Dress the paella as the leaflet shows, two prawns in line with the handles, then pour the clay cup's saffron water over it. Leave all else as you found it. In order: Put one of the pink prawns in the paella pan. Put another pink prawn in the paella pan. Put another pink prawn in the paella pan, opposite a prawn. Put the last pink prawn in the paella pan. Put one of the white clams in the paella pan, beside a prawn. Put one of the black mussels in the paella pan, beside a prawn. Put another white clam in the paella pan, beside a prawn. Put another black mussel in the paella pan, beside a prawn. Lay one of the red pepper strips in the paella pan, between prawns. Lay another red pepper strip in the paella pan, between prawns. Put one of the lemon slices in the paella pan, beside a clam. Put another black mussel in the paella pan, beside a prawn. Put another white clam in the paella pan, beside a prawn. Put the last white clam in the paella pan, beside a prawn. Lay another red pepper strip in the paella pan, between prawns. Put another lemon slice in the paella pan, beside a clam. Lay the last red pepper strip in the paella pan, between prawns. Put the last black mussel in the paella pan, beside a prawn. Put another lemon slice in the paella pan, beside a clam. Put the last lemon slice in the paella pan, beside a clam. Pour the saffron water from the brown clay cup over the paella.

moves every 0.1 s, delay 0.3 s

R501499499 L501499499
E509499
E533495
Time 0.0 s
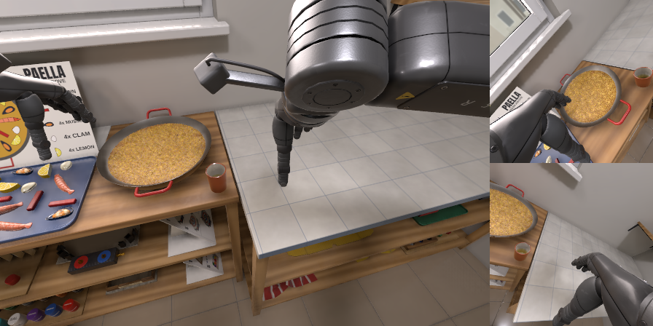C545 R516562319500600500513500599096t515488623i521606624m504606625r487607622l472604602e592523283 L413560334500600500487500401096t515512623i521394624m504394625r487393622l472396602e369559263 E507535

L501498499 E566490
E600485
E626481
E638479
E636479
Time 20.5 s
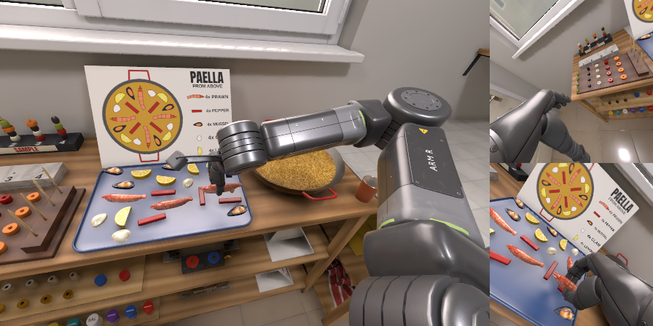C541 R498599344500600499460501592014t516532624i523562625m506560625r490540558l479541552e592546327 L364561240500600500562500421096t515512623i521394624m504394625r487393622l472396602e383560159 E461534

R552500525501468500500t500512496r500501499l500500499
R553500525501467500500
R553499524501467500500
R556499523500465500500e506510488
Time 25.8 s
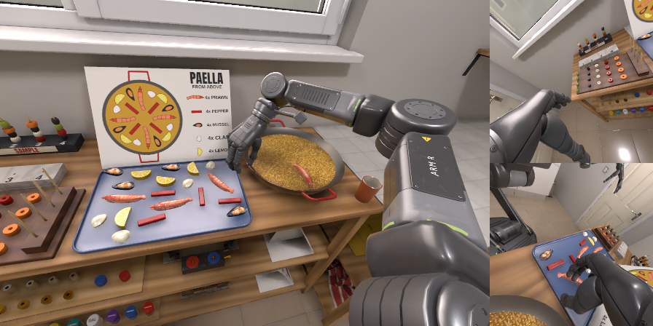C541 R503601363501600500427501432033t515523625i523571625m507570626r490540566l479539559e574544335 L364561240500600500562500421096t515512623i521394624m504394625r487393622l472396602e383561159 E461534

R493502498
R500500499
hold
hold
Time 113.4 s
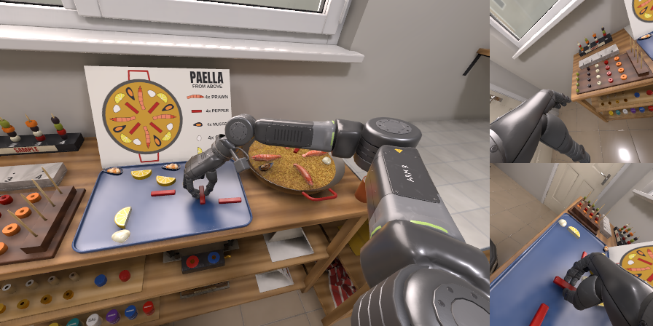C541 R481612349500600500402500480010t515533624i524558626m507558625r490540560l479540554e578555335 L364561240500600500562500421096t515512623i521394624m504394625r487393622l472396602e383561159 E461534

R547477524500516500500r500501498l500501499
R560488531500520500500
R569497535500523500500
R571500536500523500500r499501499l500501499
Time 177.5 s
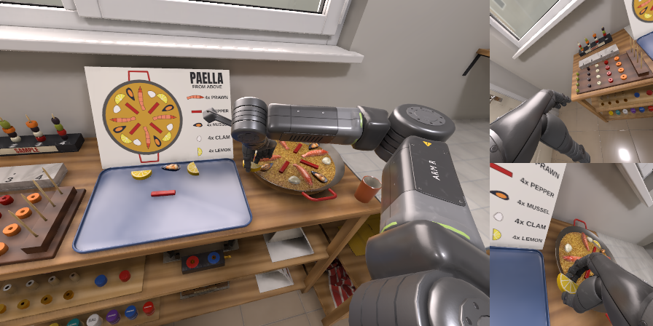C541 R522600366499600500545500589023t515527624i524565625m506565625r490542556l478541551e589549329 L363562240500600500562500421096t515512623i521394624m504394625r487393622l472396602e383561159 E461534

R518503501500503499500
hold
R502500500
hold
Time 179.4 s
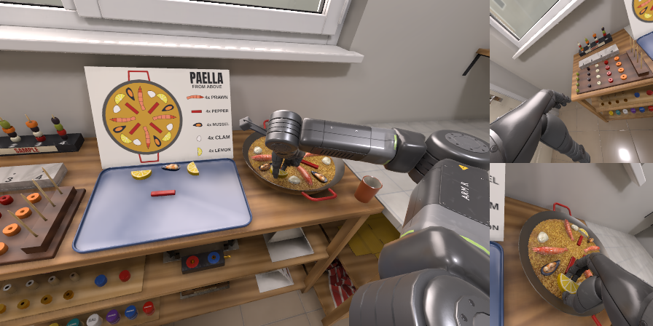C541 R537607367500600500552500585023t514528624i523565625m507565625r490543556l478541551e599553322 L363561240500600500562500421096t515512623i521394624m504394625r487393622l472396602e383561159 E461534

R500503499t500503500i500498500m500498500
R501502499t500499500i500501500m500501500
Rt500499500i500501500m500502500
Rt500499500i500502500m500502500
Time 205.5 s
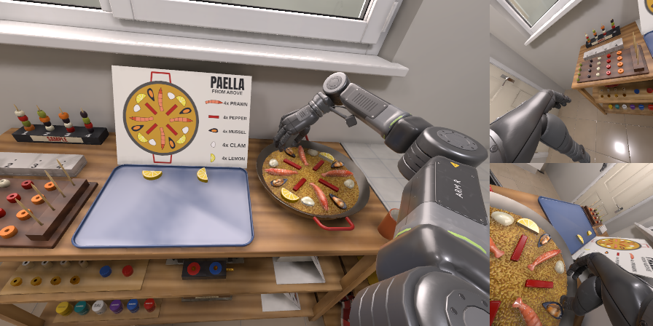C541 R542599389492598520409501459040t515520625i524575625m506575626r490540566l479539560e597554323 L363561240500600500562500421096t515512623i521394624m504394625r487393622l472396602e383561159 E461534

R425500476493504498500
R424505481493504498500
R422513484493504498500
R428520487494504498500
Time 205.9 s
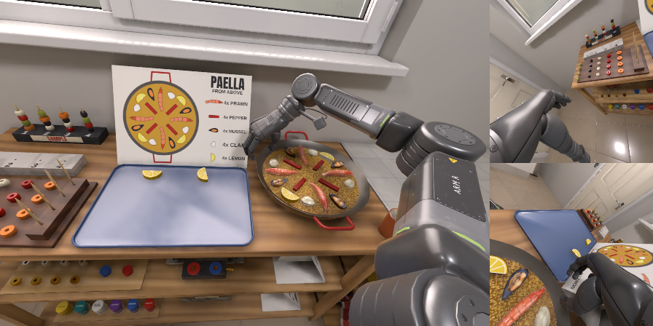C541 R519598377496599512407501463041t515519625i524575625m506575626r490540566l479539560e595551325 L364561239500600500562500421096t515512623i521394624m504394625r487393622l472396602e383560159 E461534

R437521491495504499500
R452516494496503500500e461502513
R468509496498502500500
R483502498
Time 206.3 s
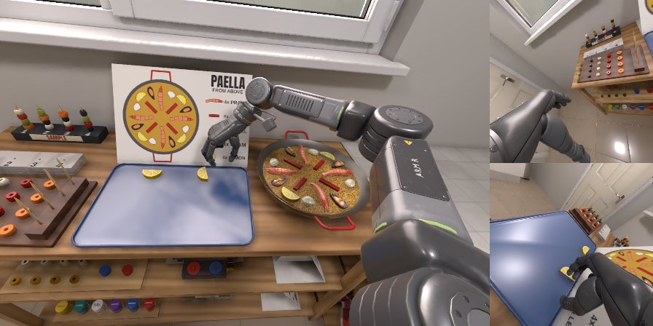C541 R488604371500600502405501469041t515519625i524575625m506575626r490540566l479539560e573550336 L364561239500600500562500421096t515512623i521394624m504394625r487393622l472396602e383560159 E461534

hold
hold
hold
hold
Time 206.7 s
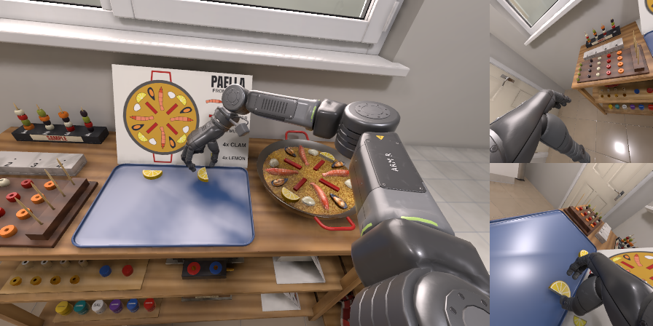C541 R479607370500600500404500471041t515519625i524575625m506575626r490540566l479539560e565550339 L364561239500600500562500421096t515512623i521394624m504394625r487393622l472396602e383560159 E461534

hold
R501500500
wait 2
R501499500
hold
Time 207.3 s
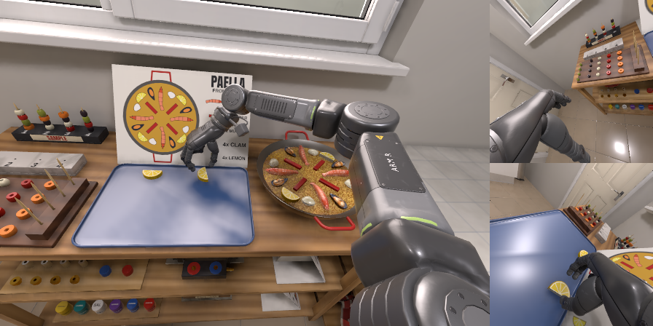C541 R479607370500600501404500471041t515519625i524575625m506575626r490540566l479539560e565550339 L364561239500600500562500421096t515512623i521394624m504394625r487393622l472396602e383560159 E461534

hold
R500505499499501500500
R500511499
R500517499499501500500
R500517499t500504500i500497500m500497500
R501515499t500506500i500495500m500495500
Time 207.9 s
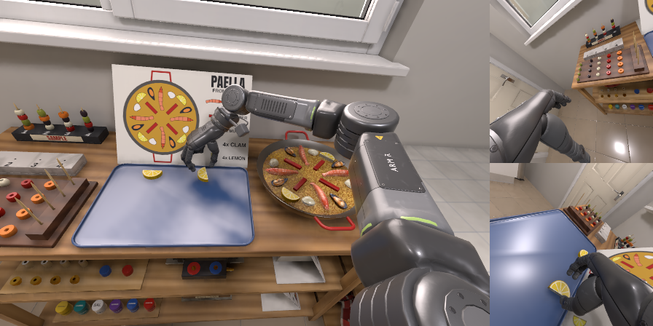C541 R479609370500600500404500471041t515519625i524575625m506575626r490540566l479539560e565551339 L364561239500600500562500421096t515512623i521394624m504394625r487393622l472396602e383560159 E461534

R501509499i500495500m500495500
Rt500505500i500495500m500495500
Rt500505500i500495500m500495500
Ri500495500m500495500
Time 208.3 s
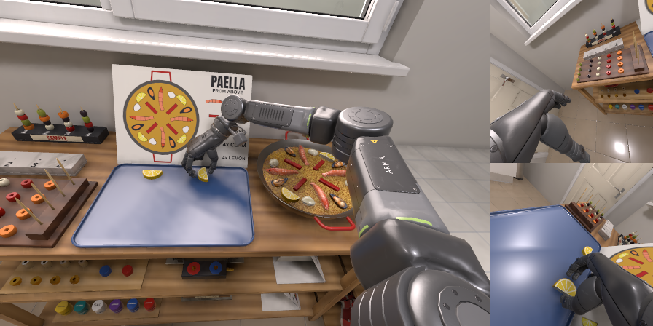C541 R479615370500600499404500472033t515524625i524571625m506571626r490540566l479539560e565554339 L364561239500600500562500421096t515512623i521394624m504394625r487393622l472396602e383560159 E461534

Rt500500499i500495500m500499500
Rt500505499i500499500m500498499r500500499
Rt501511497i499498499m500496498r500500497l500500498
Rt501515496i499496498m500494497l501500497
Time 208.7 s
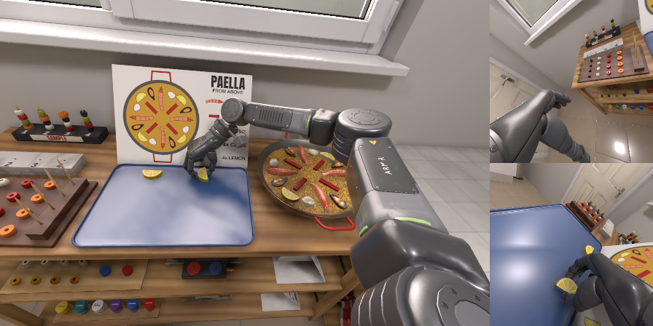C541 R479616370500600499404500472025t515527625i524566626m506567626r490540566l479539560e565554339 L364561239500600500562500421096t515512623i521394624m504394625r487393622l472396602e383560159 E461534

Ri499494498r500500497
Rm500493498r500500497l501501497
R500495500r500500497
R500487500r500500497l500500498
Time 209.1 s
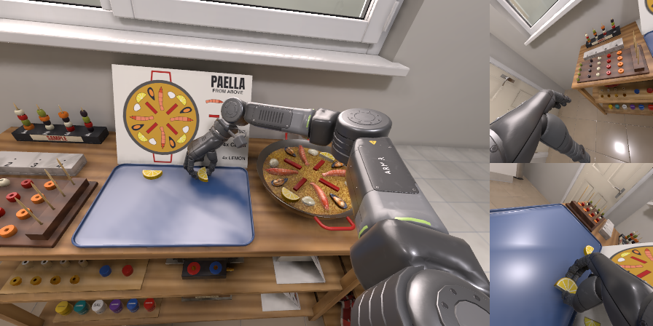C541 R479616370500600499404500472023t515529624i524566625m506566625r490540563l479539558e565554339 L364561239500600500562500421096t515512623i521394624m504394625r487393622l472396602e383560159 E461534

R503475499500501500500r500500497l500500498e505488498
R510463498500504500500e513484496
R522460498500508500500r500501498l500501498e525482492
R536466498500514500500
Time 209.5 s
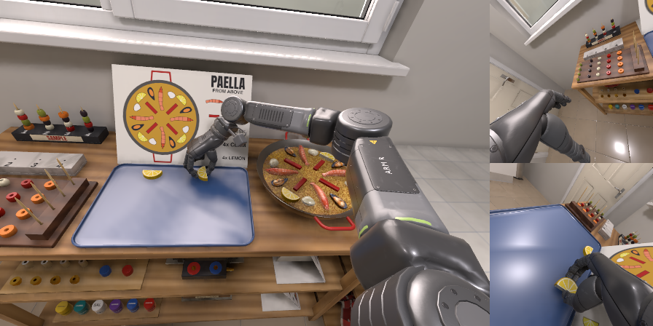C541 R478613370500600499404500472022t515529624i524566625m506566625r490540560l479539555e565552339 L364561239500600500562500421096t515512623i521394624m504394625r487393622l472396602e383560158 E461534

R552478501500521500500
R566489505500527500500r499501499l500501499
R574496513500530500500
R576500521500532500500
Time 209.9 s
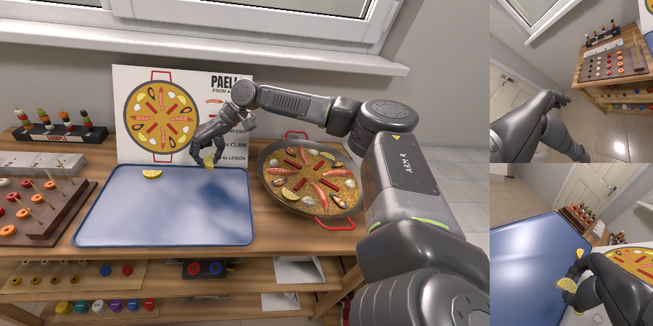C541 R488600369500600500401500485022t515529624i524566625m506566625r490541558l479540552e580547334 L364561239500600500562500421096t515512623i521394624m504394625r487393622l472396602e383560159 E461534

R572500531500532500500t500511497r500501499l500501499
R567500539500532500500
R558502543500530499500
R548507542500526499500
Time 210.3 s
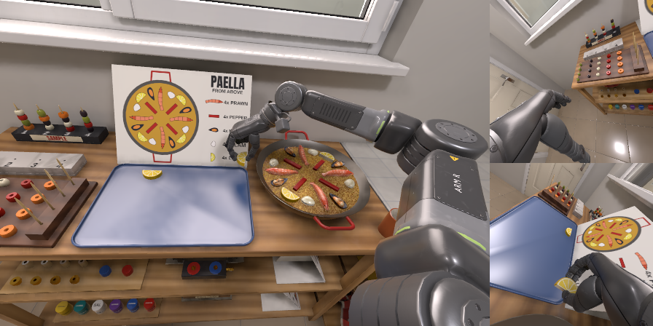C541 R515598375499600500403499525022t515529624i524566625m506566625r490542557l478541552e600553321 L364561239500600500562500421096t515512623i521394624m504394625r487393622l472396602e383561159 E461534

R534510535500520499500
R522507525500514499500
R511503515501508500500
L500499499
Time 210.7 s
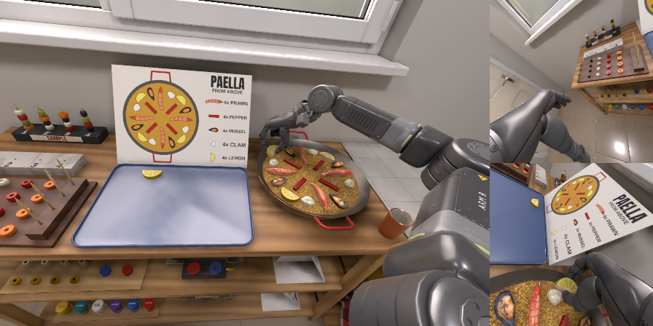C541 R537600391499600499419500559022t515529624i524566625m506566625r490542556l478542551e604555317 L364561239500600500562500421096t515512623i521394624m504394625r487393622l472396602e383561159 E461534

R500499501
hold
hold
hold
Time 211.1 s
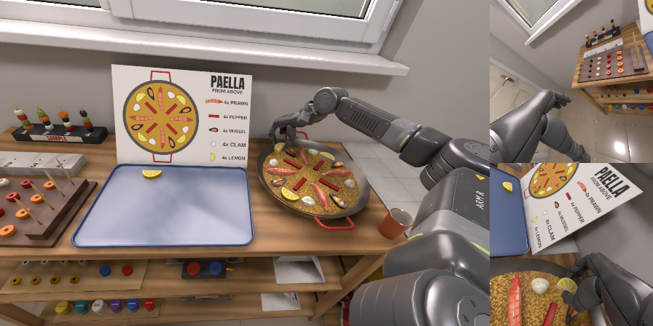C541 R541602396499600500426499567022t515529624i524566625m506566625r490542556l478542551e604555317 L364561239500600500562500421096t515512623i521394624m504394625r487393622l472396602e383560159 E461534

hold
R499499499
hold
R499499499
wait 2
R500505498503500502500
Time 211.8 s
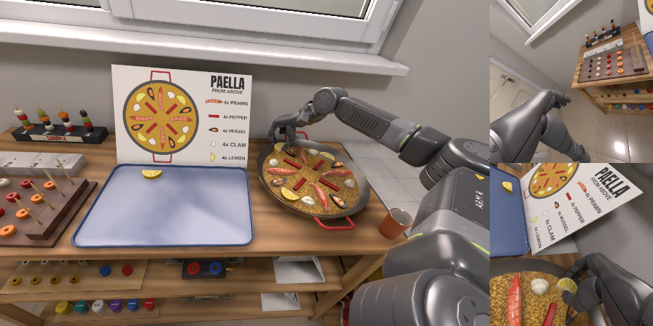C541 R541602396499600500425499567022t515529624i524566625m506566625r490542556l478542551e604554317 L364561239500600500562500421096t515512623i521394624m504394625r487393622l472396602e383560159 E461534

R501511498505500505500
R502516497506500507500
R502516498505500507500
R501513498
R501508500t500508498i500495499m500495498r500501500
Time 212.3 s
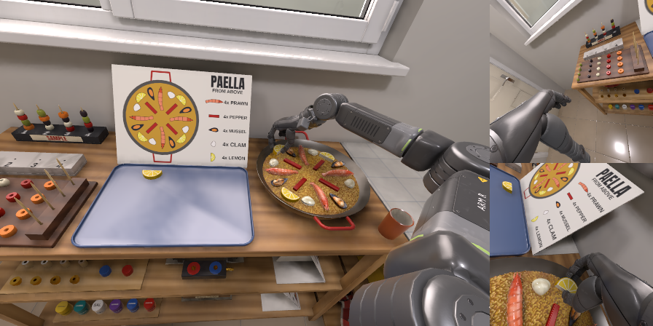C541 R541606396494600505426492566022t515529624i524566625m506566625r490542556l478542551e606556315 L364561239500600500562500421096t515512623i521394624m504394625r487393622l472396602e383560159 E461534

R499503500501500500500t500503500i500498500m500498500r500501500
Rt500499500i500501500m500501500r500499500
R500500499t500499500i500502500r500499500
Rt500499500i500502500m500502500
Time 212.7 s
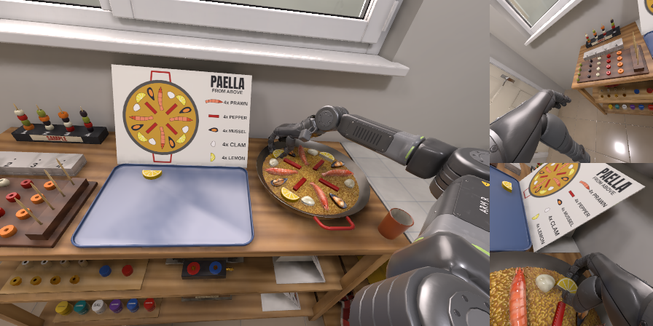C541 R541610396491599508426488566023t515529624i524566625m506566625r490543556l478542551e607556314 L364561239500600500562500421096t515512623i521394624m504394625r487393622l472396602e383560159 E461534

Rt500498500i500503500m500502500
Rt500497500i500503500m500503500
Rm500503500
Rr500499502l500499501
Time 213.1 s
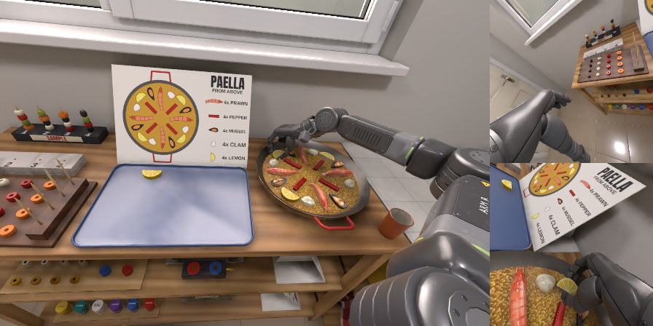C541 R541610396491599508426488566028t515526624i524569625m506569626r490542556l478542551e607556314 L364561239500600500562500421096t515512623i521394624m504394625r487393622l472396602e383561159 E461534

Rm500502500
Rl500499501
Rr500500502l500500501
R500495499m500502500l501500501
R500487499l501500501
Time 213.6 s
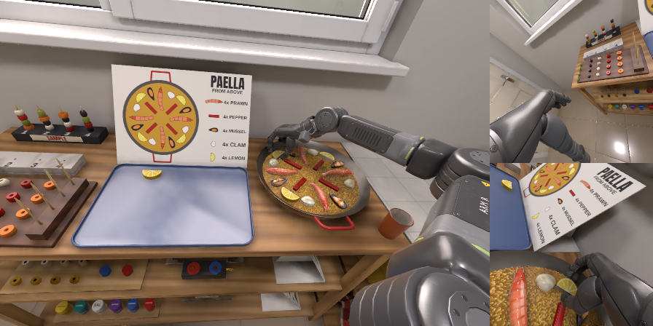C541 R541610396491599508426488566032t515524624i524571625m506571625r490541558l478541552e607556314 L364561239500600500562500421096t515512623i521394624m504394625r487393622l472396602e383561159 E461534

R499478497m500501500r500500501l500500502
R497470494500501500500t500499500m500499500r500500502l501498503
R492471485498504498500t500495500i500504500m500502500l501498503
R485480474496507496500r500500502l500500502
R472490463495509495500r500500502l500500502
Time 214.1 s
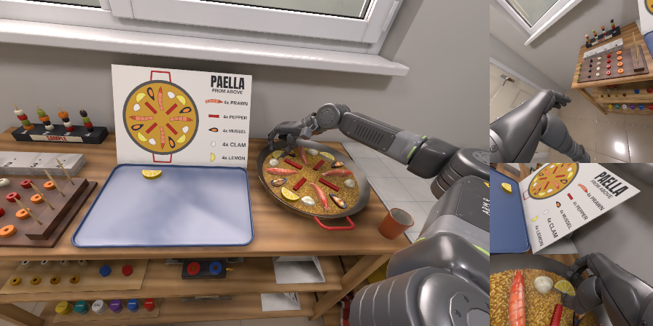C541 R541605395491599508426488566033t515524624i524571625m506573626r490541560l478541554e608556313 L364561239500600500562500421096t515512623i521394624m504394625r487393622l472396602e383560159 E461534

R458496456494512495500r500500502l500499502
R445498455495514496500r500500502l501499503
R437499460497515497500r500500502
R431499466498516499500r500500502e460487537
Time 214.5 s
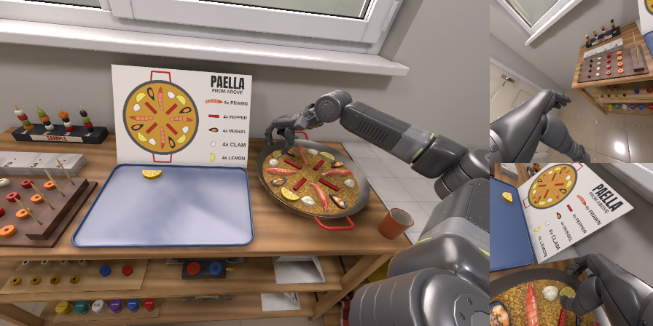C541 R533598385496600504432494573041t515519624i524575625m506574626r490541563l478540557e608556313 L364561239500600500562500421096t515512623i521394624m504394625r487393622l472396602e383561159 E461534

R428499473499516500500e445483542
R426498481500516500500r500499501
R425499486500516500500
R424499490499516501500
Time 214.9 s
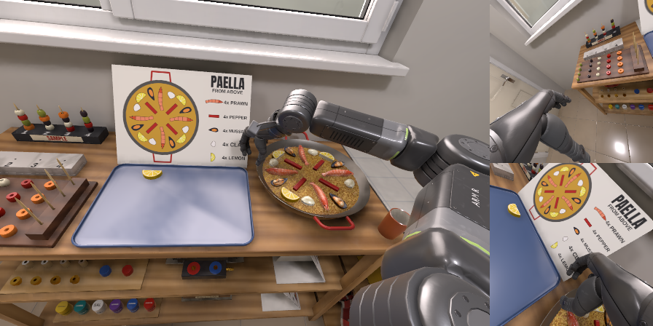C541 R509598370500600500448500585041t515519624i524575625m506574626r490541565l479539560e594551325 L364561239500600500562500421096t515512623i521394624m504394625r487393622l472396602e383561159 E461534

R423500493500516501500e414487524
R424506497500515501500
R424515499501515500500
R430522500500514500500
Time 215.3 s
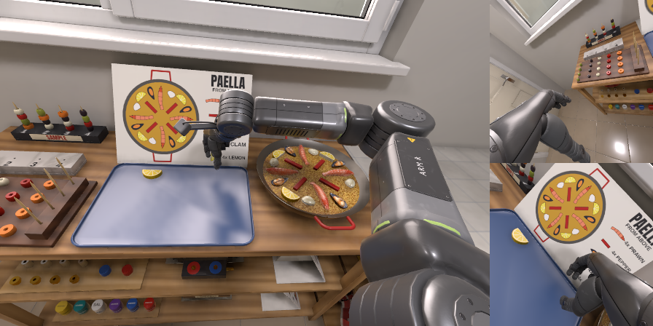C541 R481598365500600499467501594041t515519624i524575625m506574626r490540566l479539560e564546338 L364561239500600500562500421096t515512623i521394624m504394625r487393622l472396602e383560159 E461534

R439520502500513501500
R454513503500510501500e444507490
R470506503501507501500
R485501502
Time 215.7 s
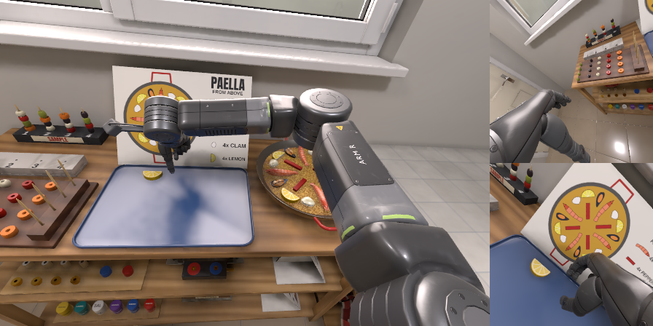C541 R452605365501600499486501599041t515519624i524575625m506575626r490540566l479539560e532549340 L364562240500600500562499421096t515512623i521394624m504394625r487393622l472396602e383561159 E461534

R495499501
hold
hold
hold
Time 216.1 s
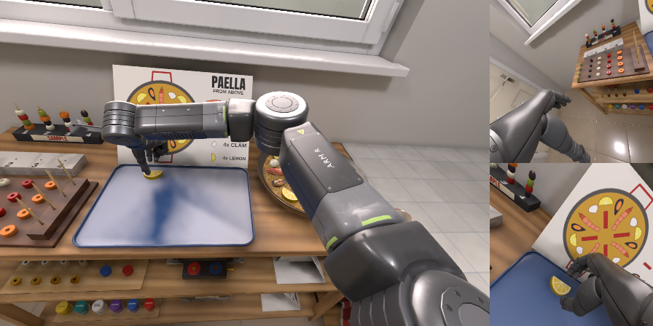C541 R441607366500600500494500600041t515519624i524575625m506575626r490540566l479539560e522549337 L364561239500600500562500421096t515512623i521394624m504394625r487393622l472396602e384560159 E461534

R501499500
hold
R502499501
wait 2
R502499500
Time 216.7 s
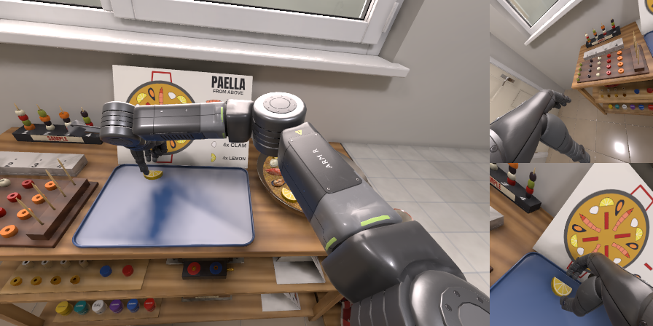C541 R441607366500600500494500600041t515519624i524575625m506575626r490540566l479539560e522550337 L364561239500600500562500421096t515512623i521394624m504394625r487393622l472396602e383560159 E461534

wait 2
R501505500500501500500
R501512500499502500500
R501519500
R501520500t500503500i500497500m500497500
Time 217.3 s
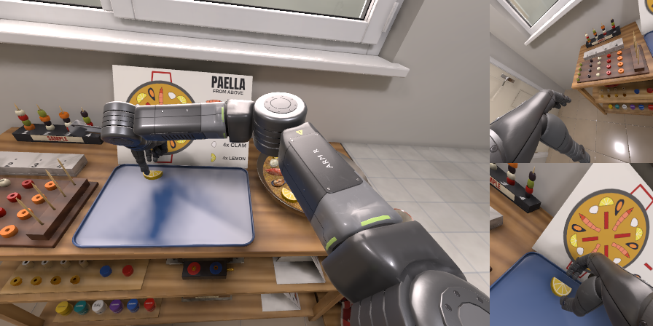C541 R441608367500600500495500600041t515519624i524575625m506575626r490540566l479539560e522550337 L364561239500600500562500421096t515512623i521394624m504394625r487393622l472396602e383560159 E461534

R501516500t500505500i500495500m500494500
R502509500t500505500i500495500
R502503499t500504500i500495500m500494500
Rt500504500i500495500m500494500
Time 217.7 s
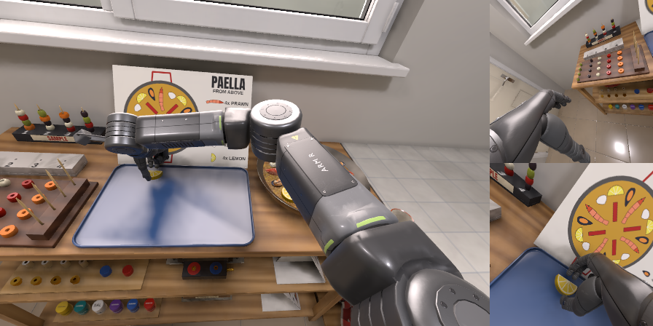C541 R441615367500600499496501600036t515521624i524572625m506572626r490540566l479539560e521554337 L364561239500600500562500421096t515512623i521394624m504394625r487393622l472396602e383560159 E461534

R501499500t500504500i500495500m500494500
Rt500499500i500495500m500499500
Rt500503500i499499500m500498499
Rt501509498i499498499m500496498r500501498l500501499
